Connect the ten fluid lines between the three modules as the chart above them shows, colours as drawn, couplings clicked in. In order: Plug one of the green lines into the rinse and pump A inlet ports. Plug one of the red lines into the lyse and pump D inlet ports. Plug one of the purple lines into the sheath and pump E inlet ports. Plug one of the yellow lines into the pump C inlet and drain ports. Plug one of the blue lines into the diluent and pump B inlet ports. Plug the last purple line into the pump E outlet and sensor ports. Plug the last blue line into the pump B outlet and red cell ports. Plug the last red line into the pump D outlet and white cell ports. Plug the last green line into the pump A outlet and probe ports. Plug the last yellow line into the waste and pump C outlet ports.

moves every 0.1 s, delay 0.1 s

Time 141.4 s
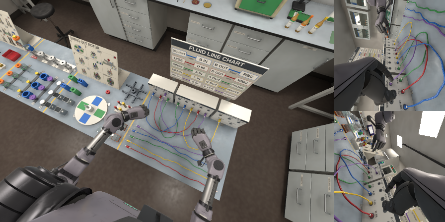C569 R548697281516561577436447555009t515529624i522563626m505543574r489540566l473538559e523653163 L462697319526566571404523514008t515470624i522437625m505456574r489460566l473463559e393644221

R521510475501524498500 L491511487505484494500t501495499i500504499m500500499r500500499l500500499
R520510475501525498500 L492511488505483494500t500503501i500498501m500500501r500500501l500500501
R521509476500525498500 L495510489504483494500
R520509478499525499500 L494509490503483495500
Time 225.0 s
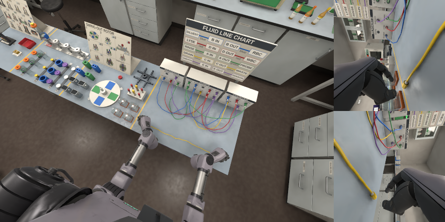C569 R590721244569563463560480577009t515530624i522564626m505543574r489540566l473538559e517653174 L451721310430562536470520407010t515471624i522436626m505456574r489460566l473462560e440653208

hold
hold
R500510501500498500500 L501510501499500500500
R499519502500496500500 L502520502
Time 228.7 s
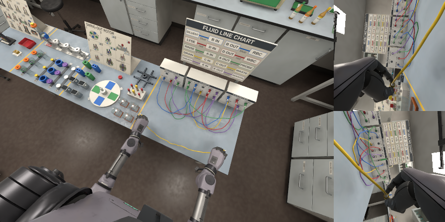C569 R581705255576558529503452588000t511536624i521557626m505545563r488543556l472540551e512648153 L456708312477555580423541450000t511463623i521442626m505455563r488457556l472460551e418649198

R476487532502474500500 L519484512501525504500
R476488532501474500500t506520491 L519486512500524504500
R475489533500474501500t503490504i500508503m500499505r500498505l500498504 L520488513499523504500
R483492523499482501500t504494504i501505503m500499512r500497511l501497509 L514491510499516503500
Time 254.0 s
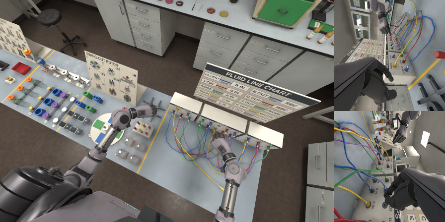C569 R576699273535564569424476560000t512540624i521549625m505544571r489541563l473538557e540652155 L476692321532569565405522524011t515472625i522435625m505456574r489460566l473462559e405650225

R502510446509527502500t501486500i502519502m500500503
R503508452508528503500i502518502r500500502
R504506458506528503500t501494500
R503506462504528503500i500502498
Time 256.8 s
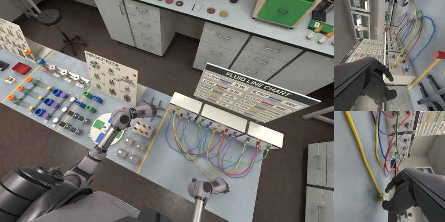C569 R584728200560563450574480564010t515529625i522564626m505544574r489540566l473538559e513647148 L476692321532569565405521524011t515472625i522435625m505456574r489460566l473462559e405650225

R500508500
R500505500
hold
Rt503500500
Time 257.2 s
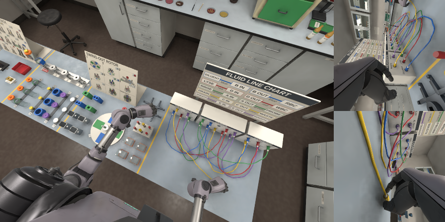C569 R584730200560563450574480564009t513529624i522564626m505544574r489540566l473538559e514648150 L476693321532569565405522524011t515472625i522435625m505456574r489460566l473462559e405650225

Rt503502500i500497499
Rt502505500i499494499
hold
Rt502505500
Rt501505500i499494500
hold
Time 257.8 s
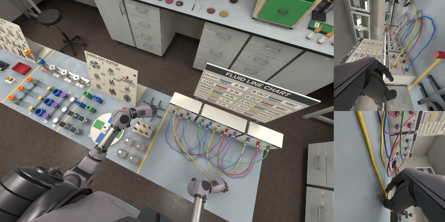C569 R584730200560563450574480564004t514533624i522561626m505544574r489540566l473538559e514648150 L476693321532569565405522524011t515472625i522435625m505456574r489460566l473462559e405650225

Rt501502499i500497499
Rt501507497i499492496m500500498r500500498l500500499
Rt502512495i499487494m500500497r500500497l500500497
Rt502513496i499484494m500500497
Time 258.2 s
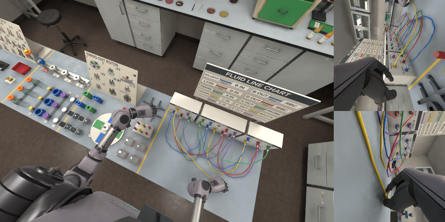C569 R584730200560563451574480564002t514535624i522561626m505544574r489540566l473538559e514648150 L476693321532569565405522524011t515472625i522435625m505456574r489460566l473462559e405650225

Rm500500497r500500497
Rm500500497r500500497l500500498
Rm500500497l500500498
Rm500500497r500500497l500500498
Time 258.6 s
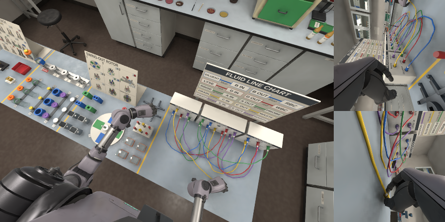C569 R584730200560563451574480564000t513537624i522560626m505544569r489541561l473538556e514648150 L476693321532569565405522524011t515472625i522435625m505456574r489460566l473462559e405650225

Rm500500497l500501498
Rt503514495i498482493m500500497r500501497l500501498
R498499498t504517494i498479491m500500497r500501497l500501498
R498496499t504518493i498478490m500500497l500501498
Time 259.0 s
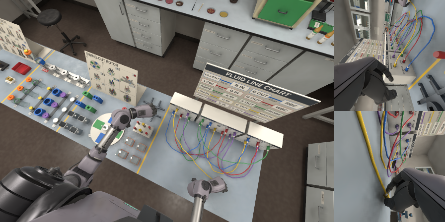C569 R584730200560563451574480564000t513537624i522560626m505544566r488541558l473538553e514648150 L476693321532569565405522524011t515472625i522435625m505456574r489460566l473462559e405650225

R499491500t504516494i498482492m500501498r500501498
R500488500t504510497i499488495m500501498l500501499
R499491500t504508498i499490497r500501499l500501499
hold
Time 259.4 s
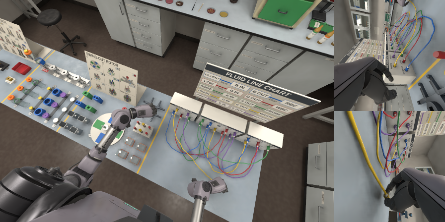C569 R583727200560563450574480564000t512536624i521559625m505545563r488542556l472539551e513647148 L476692321532569565405522524011t515472625i522435625m505456574r489460566l473462559e405650225

hold
hold
R499481498505490498500
R497463498509480496500
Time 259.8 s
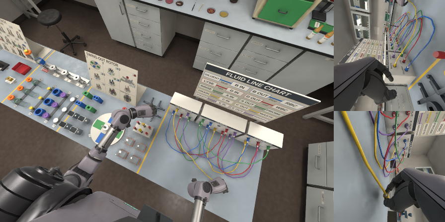C569 R583726200560563450574480564001t513535624i521559626m505545562r488543555l472540551e512647148 L476692321532569565405521524011t515472625i522435625m505456574r489460566l473462559e405650225

R496457501509475496500t503511497i499489496
R497461512509474496500t504514496i499486495
R497469523508472497500t504516494i499484493
R495479530506472497500t504518494i498482492
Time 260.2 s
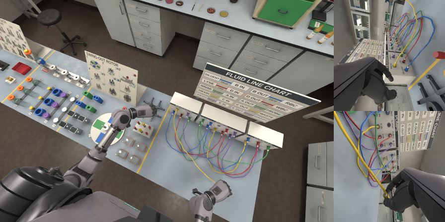C569 R583711203574564480549468581001t514535624i521559626m505545562r488543555l472540551e507637132 L476693321533569565405522525011t515472625i522435625m505456574r489460566l473462559e405650225

R496488536504472497500t504520493i498480491
R496493538502471498500t505522492i498478490
R497495537501471498500
R497495538501471497500
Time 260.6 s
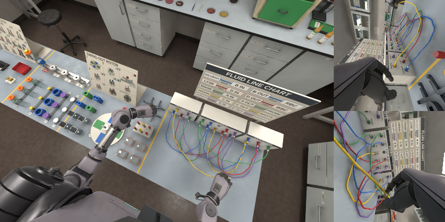C569 R581704218578561514513462592000t512536624i521558625m505545562r488543555l472540551e512635127 L476692321532569565405521524011t515472625i522435625m505456574r489460566l473462559e405650225

R497496539499472497500e527511506
R497496539498473497500e538511506
R498495541498473497500
R497495546497472497500
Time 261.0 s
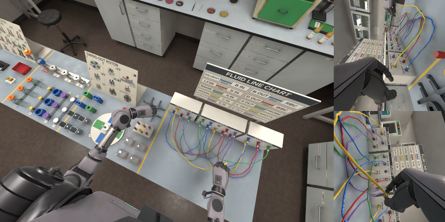C569 R579702238567558547469464588000t512537624i521558625m505545562r488543555l472540551e527641131 L476692321532569565405521524011t515472625i522435625m505456574r489460566l473462559e405650225

R496495551495472498500
R497494555493472498500
R497494560491474499500
R497494564490476500500t507521492
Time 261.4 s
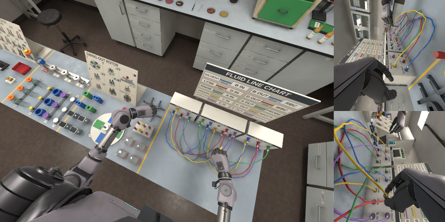C569 R577701257549560563439471574000t512537624i521558625m505545562r488543555l472540551e535648142 L476693321532569565405521524011t515472625i522435625m505456574r489460566l473462559e405650225

R500498550493484501500
R505504531
R507508517
R506507514t507519493i498480491
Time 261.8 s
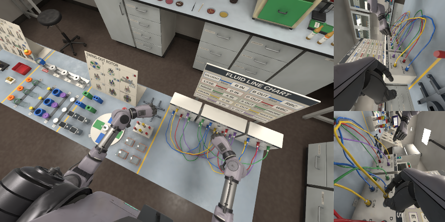C569 R578701279533566567423478560000t513537624i521558625m505545562r488543555l472540551e543654167 L476693321532569565405521524011t515472625i522435625m505456574r489460566l473462559e405650225

R505505511t507512496i499487495
R503504507t506509497i499490496
R502502504
R501501504t503510497
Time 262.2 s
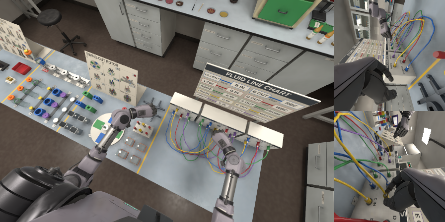C569 R580703283533566567423477560001t515535624i521559626m505545562r488543555l472540551e544654170 L476693321532569565405521524011t515472625i522435625m505456574r489460566l473462559e405650225

R501501503
R501501502
R501501501
hold
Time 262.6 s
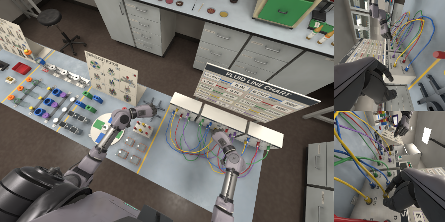C569 R580704284533566567423478560002t515535624i521559625m505545562r488543555l472540551e544654172 L476693321532569565405521524011t515472625i522435625m505456574r489460566l473462559e405650225

hold
hold
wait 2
R502499503499496500500
R504498506499492501500t501511497
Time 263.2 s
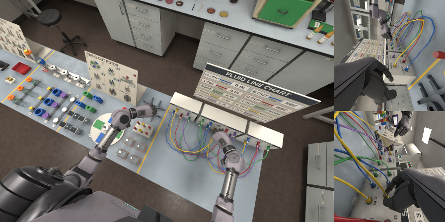C569 R580704284533567567423478560002t515535624i521559625m505545562r488543555l472540551e545654172 L476693321532569565405521524011t515472625i522435625m505456574r489460566l473462559e405650225

R505497508499494501500t501512496i499489496
R503499506t501511497i499490497
R501501503500499500500
R501500502t503510497i499490496
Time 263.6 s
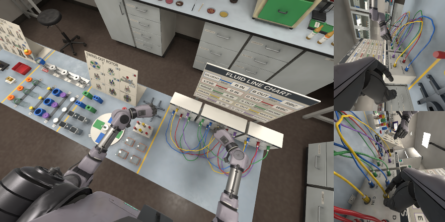C569 R582703287528568568419478555001t514535624i521559626m505545562r488543555l472540551e549654175 L476693321532569565405521524011t515472625i522435625m505456574r489460566l473462559e405650225

hold
Rt503511496i499488495
Rt503514496i499486495
Rt502511496i499489496
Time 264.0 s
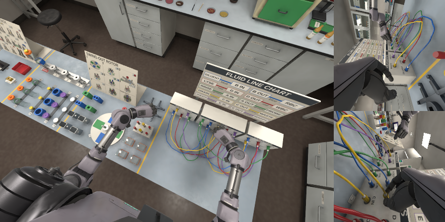C569 R582703287527567569419478554001t514535624i521559625m505545562r488543555l472540551e550654176 L476693321532569565405521524011t515472625i522435625m505456574r489460566l473462559e405650225

hold
Rt502513496i499487495
Rt503517494i499483493
R501500502t503519493i498481492
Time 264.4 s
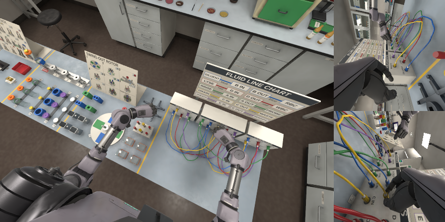C569 R582703287527567569419478554001t514535624i521559625m505545562r488543555l472540551e550654176 L476693321532569565405521524011t515472625i522435625m505456574r489460566l473462559e405650225

R501499503t503521492i498479491
R502499504t504522492i498479490
R502499504
R502499504
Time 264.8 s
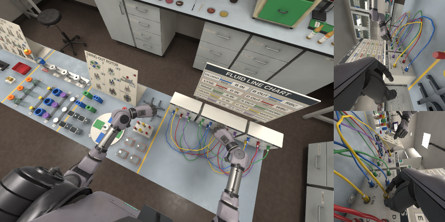C569 R582703288527568568419478554000t513536624i521558625m505545562r488543555l472540551e550654176 L476693321532569565405521524011t515472625i522435625m505456574r489460566l473462559e405650225

hold
R501499504
hold
hold
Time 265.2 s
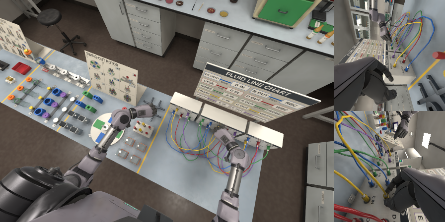C569 R582703288527568568419478554000t513536624i521557625m505545562r488543555l472540551e550654177 L476693321532569565405521524011t515472625i522435625m505456574r489460566l473462559e405650225

R501500506t507527488i498475487
R501500507t507528488i498474487
R501500507t507529487
R501499508t507528488
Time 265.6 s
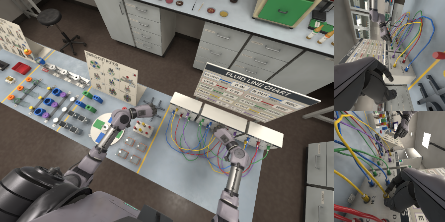C570 R582703288527568568419478554000t513536624i521557625m505545562r488543555l472540551e550654178 L476693321532569565405521524011t515472625i522435625m505456574r489460566l473462559e405650225

R502498510i498474486
R502497511
R503496512
R504496512
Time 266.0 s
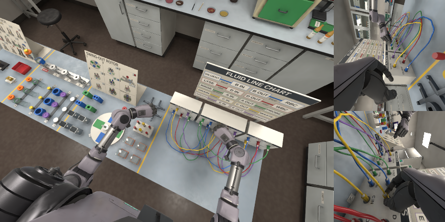C570 R583703290527568568419478554000t514536624i521557625m505545562r488543555l472540551e550654179 L476693321532569565405521524011t515472625i522435625m505456574r489460566l473462559e405650225

R503497510
hold
hold
R502498505501500500500t502515495i499486495
R501499502t499500500i500499500
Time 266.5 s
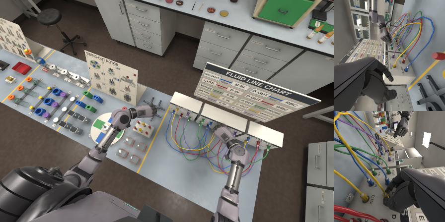C570 R583703290527568568419478554001t515535624i521557625m505545562r488543555l472540551e550654180 L476693320532569565405521524011t515472625i522435625m505456574r489460566l473462559e405650225

R500498499t500499500i500501500
R498495495500500500500
R495488486t500500499i500500499
R494481476t500499500i500501500
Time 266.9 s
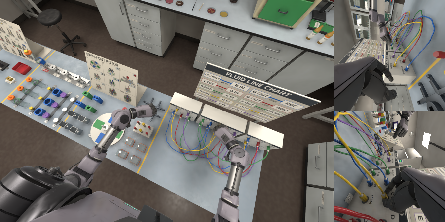C569 R583702289527568568419478554003t514534624i521559625m505545562r488543555l472540551e550654178 L476692321532569565405522524011t515472625i522435625m505456574r489460566l473462559e405650225

R501474468t500494500i500506500m500499504r500499504l500499503
R509469465m500499506r500499505l500499504
R514467463t501496500m500500507r500500506l500499505
R515467462t501498500m500500506r500499506l500499505
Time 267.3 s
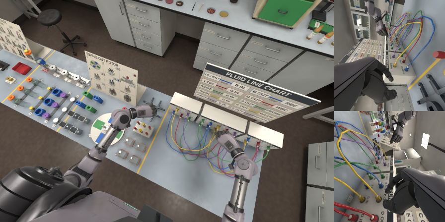C569 R583692277527568568419478555008t514530624i522563625m505544566r488542559l472539553e552652162 L476692321533569565405522525011t515472625i522435625m505456574r489460566l473462559e405650225

R516466462t500496500i500504500m500500506l500499504
R516466462t500492501i501507501r500498504l500499503
R513471468t500490501i501510501l500499502
R510478475t500491500i501509500
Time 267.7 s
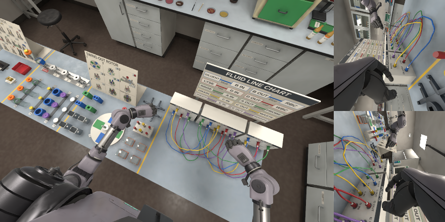C569 R589677261527568568419478554015t515526624i522567625m505544573r489541565l473538558e570638140 L476693321533569565406522525011t515472625i522435625m505456574r489460566l473462559e405650225

R506486484
R504491490
hold
R501499499
